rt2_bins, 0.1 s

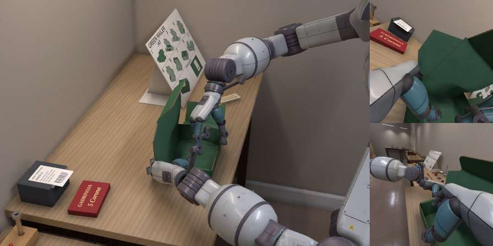R 566 77 111, -31 30 -90, 61 79 5, 53, tips 21 8 153, 21 109 155, 9 54 93. L 679 126 58, 2 -93 -37, -97 -10 20, 82, tips 21 -6 153, 29 -108 155, 6 -108 154. Base. Camera 327 1342 1028, 21 -81 -54, -97 -26 1

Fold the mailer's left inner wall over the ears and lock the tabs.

0 128 132 132 123 108 141 142 128 128 128 128 128 128 128 128 128 128 128 128 128 128 128 79 128 128 128 128 128 128 128 128 128 128 128 128
